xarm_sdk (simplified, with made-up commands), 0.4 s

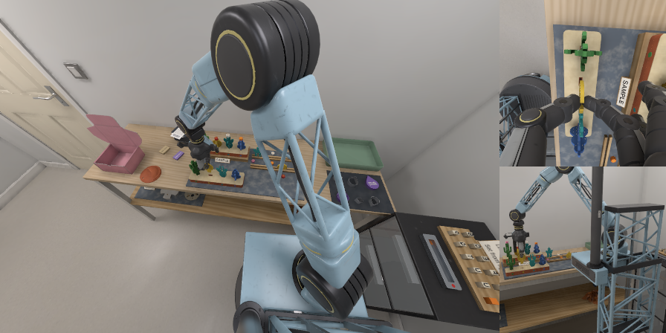R 516 465 966, 4 -1 -100, 100 -7 4, 0, tips 0 -14 175, 30 94 177, 0 9 177, -30 94 176. Camera 13 209 1650, 59 4 -81, 7 -100 0
arm.set_servo_cartesian([515.7, 465.0, 966.1, 177.6, 0.3, 86.2])
arm.set_gripper_position(0)
arm.move_thumb(0.0, -14.3, 174.7)
arm.move_index(30.3, 94.3, 176.6)
arm.move_middle(0.0, 8.7, 177.0)
arm.move_ring(-30.3, 94.5, 176.2)

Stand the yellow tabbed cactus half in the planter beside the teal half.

arm.set_servo_cartesian([515.7, 466.6, 942.5, 177.5, -0.2, 86.2])
arm.move_thumb(0.0, -4.9, 170.6)
arm.move_index(30.3, 94.1, 176.8)
arm.move_middle(0.0, -6.7, 169.8)
arm.move_ring(-30.3, 94.1, 176.4)
